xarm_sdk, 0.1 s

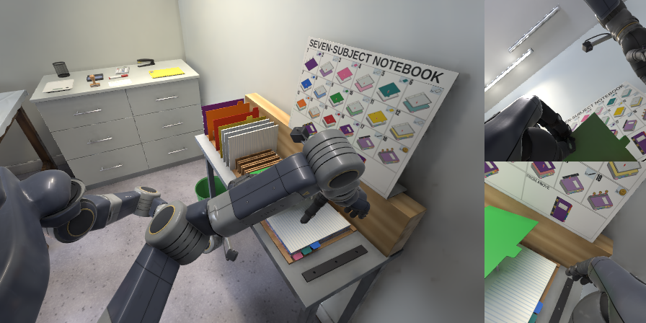R 612 -82 180, -9 20 -97, 99 -4 -10, 96, tips 15 -12 123, 21 106 124, 4 106 125, -13 107 122, -28 104 102. L 567 98 137, 97 -4 23, 23 -5 -97, 0, tips 16 -43 124, 21 -54 126, 5 -52 125, -12 -49 121, -27 -48 108. Base. Camera 277 -320 594, 37 71 -60, 88 -47 -1
right.set_servo_cartesian([612.0, -82.0, 179.9, -174.0, -11.4, 86.8])
right.set_gripper_position(850)
right.move_thumb(14.9, -12.0, 123.1)
right.move_index(21.1, 105.7, 124.2)
right.move_middle(3.9, 106.3, 125.3)
right.move_ring(-12.5, 106.7, 121.6)
right.move_little(-28.1, 104.4, 102.2)
left.set_servo_cartesian([567.0, 98.0, 137.2, -76.5, -2.2, -92.9])
left.set_gripper_position(0)
left.move_thumb(16.1, -42.9, 123.8)
left.move_index(20.8, -53.6, 126.3)
left.move_middle(5.4, -51.6, 124.5)
left.move_ring(-12.1, -49.0, 120.9)
left.move_little(-27.5, -47.9, 108.4)
base.move(0.0, 0.0, 0.0)

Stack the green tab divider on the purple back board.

right.set_servo_cartesian([612.0, -82.3, 180.0, -174.0, -11.4, 86.8])
left.set_servo_cartesian([566.5, 45.9, 110.5, -76.3, 1.2, -92.9])
left.move_thumb(19.1, -80.9, 100.8)
left.move_index(17.9, -24.6, 111.3)
left.move_middle(5.2, -43.3, 120.2)
left.move_ring(-11.7, -45.7, 119.6)
left.move_little(-27.4, -47.7, 108.4)
